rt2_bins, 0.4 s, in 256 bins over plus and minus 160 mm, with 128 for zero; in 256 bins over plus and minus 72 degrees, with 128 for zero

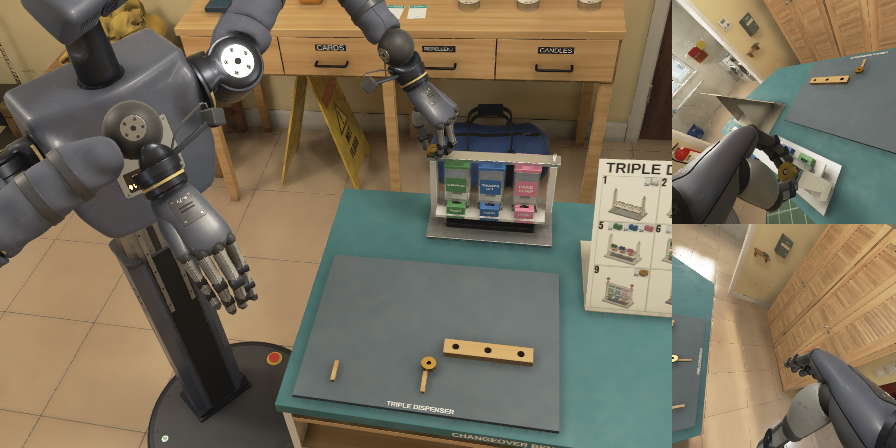R 485 -59 445, 0 0 -100, 100 0 0, 96, tips 15 -12 123, 21 106 124, 4 106 125, -13 107 122, -28 104 102. L 296 524 210, -1 0 -100, -100 -7 1, 20, tips 16 -29 124, 24 -64 125, 6 -65 125, -10 -42 57, -22 -41 51. Base. Camera 1115 -274 1123, -60 39 -70, 63 77 -12

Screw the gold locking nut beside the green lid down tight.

0 128 128 128 128 128 128 0 128 128 128 128 128 128 128 128 128 128 128 128 128 128 128 128 129 128 128 128 87 241 128 128 128 128 128 128 128 128 128 128 127 127 128 127 128 128 128 128
